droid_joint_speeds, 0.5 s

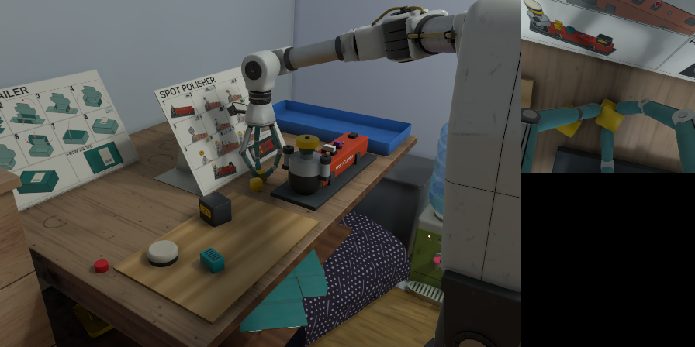R joints 82 51 -97 58 -88 74 -68, 634 -408 777, 0 0 -100, -26 -97 0, 23, tips 0 -16 199, 16 8 200, -18 9 200. Torso joints 335. Base. Camera -3 468 1297, 53 -73 -44, -81 -59 0

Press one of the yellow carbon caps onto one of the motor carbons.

[0.16, 0.07, -0.02, 0.13, -0.01, 0.13, 0.27, 0.95, 0.000, 0.000, 0.000, 0.000, 0.000, 0.000, 0.000, 0.000, 0.000, -0.001, 0.000, 0.000, 0.000]
